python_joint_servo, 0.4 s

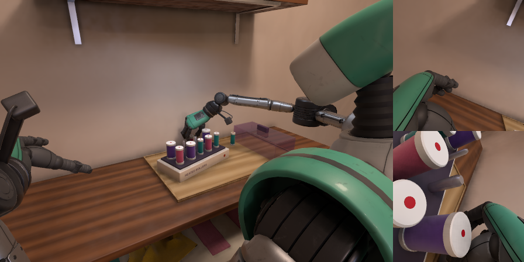R joints 102 28 -87 54 108 -50 -71, 750 -127 65, 47 -8 -88, 17 98 1, 20, tips 15 29 124, 24 64 125, 6 65 125, -10 40 63, -21 39 57. L joints 25 37 52 121 79 -88 41, 450 409 260, 49 -73 -48, -87 -43 -24, 96, tips 15 12 123, 21 -106 124, 4 -106 125, -13 -107 122, -28 -104 102. Torso joints 170. Base. Camera -8 452 452, 73 -59 -35, -63 -78 -1
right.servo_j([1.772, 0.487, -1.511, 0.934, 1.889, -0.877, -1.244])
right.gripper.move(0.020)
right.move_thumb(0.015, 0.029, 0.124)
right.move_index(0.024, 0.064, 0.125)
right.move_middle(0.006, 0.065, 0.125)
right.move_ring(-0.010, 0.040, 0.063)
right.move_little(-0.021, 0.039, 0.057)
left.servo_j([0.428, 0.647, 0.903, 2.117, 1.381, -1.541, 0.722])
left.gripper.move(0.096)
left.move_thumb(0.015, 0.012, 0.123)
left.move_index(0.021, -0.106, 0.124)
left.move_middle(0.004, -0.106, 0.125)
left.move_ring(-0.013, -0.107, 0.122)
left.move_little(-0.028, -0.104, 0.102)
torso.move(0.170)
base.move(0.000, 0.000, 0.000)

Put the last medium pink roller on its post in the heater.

right.servo_j([1.890, 0.494, -1.536, 0.962, 1.912, -0.954, -1.165])
right.gripper.move(0.005)
right.move_thumb(0.016, 0.041, 0.120)
right.move_index(0.023, 0.056, 0.123)
right.move_middle(0.006, 0.060, 0.123)
right.move_ring(-0.010, 0.040, 0.059)
right.move_little(-0.021, 0.039, 0.054)
left.servo_j([0.427, 0.646, 0.904, 2.117, 1.381, -1.542, 0.721])
